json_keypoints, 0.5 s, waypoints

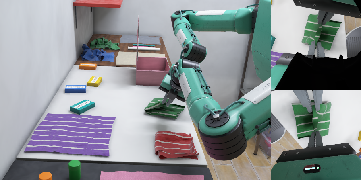R 454 -140 66, 37 -7 -93, 91 -19 38, 4. L 480 -60 68, 23 -52 -82, -90 21 -39, 9. Base. Camera 611 1064 570, 0 -93 -38, -100 -1 4
{"right": {"points": [409.8, -132.1, 177.3, 443.8, -137.9, 61.7, 465.1, -142.4, 70.6]}, "left": {"points": [451.9, 2.7, 167.1, 466.9, -56.6, 62.8, 493.0, -62.6, 74.0]}, "base": [0.0, 0.0, 0.000]}

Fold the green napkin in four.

{"right": {"points": [410.6, -133.3, 176.5, 445.3, -139.3, 61.3, 465.1, -143.5, 69.5]}, "left": {"points": [452.8, 1.4, 165.5, 469.3, -58.2, 61.8, 492.2, -63.5, 71.6]}}
